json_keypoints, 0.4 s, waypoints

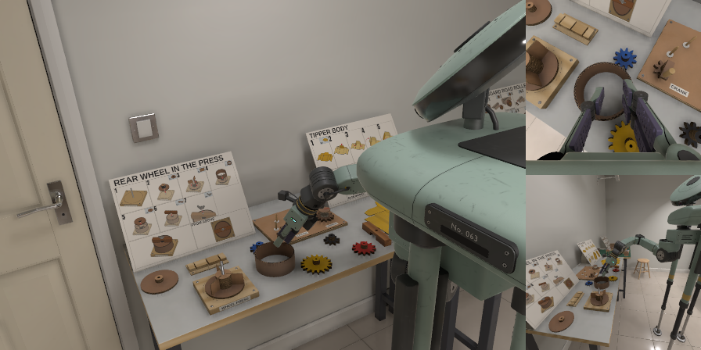R 692 102 90, 48 31 -82, 54 -84 0, 30. Base. Camera -300 536 743, 86 -34 -38, -40 -91 -8
{"arm": {"points": [634.3, 64.7, 188.8, 678.4, 123.0, 90.4, 705.4, 80.9, 90.3]}, "base": [0.0, 0.0, 0.000]}

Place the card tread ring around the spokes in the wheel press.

{"arm": {"points": [639.3, 60.9, 185.8, 683.4, 119.2, 87.4, 710.4, 77.0, 87.3]}, "base": [0.0, -0.1, 0.000]}
